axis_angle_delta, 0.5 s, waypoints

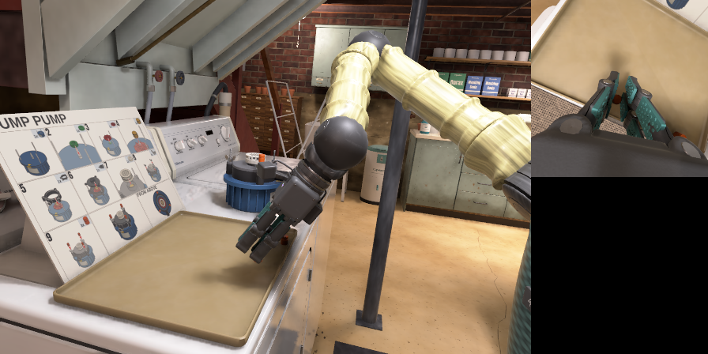R 600 -126 70, 56 0 -83, 2 -100 1, 14. Camera 539 472 342, 8 -97 -24, -99 -10 7

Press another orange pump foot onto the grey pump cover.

position: 0.6 -2.1 1.6; rotation: -0.01 0.03 -1.00 1.0; gripper: 0.7
